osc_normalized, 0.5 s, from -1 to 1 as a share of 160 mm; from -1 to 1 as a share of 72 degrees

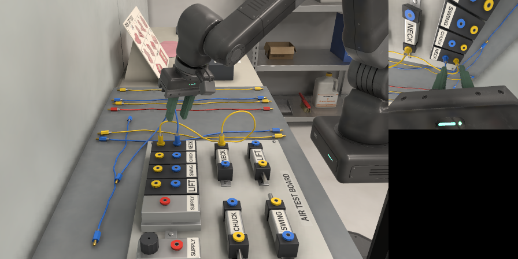R 593 133 162, 24 -25 -94, 87 48 10, 27. Base. Camera 571 898 524, -2 -88 -47, -100 2 0

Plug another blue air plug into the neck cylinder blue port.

[0.557, 0.073, -0.052, 0.475, 0.149, -0.169, 0.56, 0.000, 0.000, 0.000]
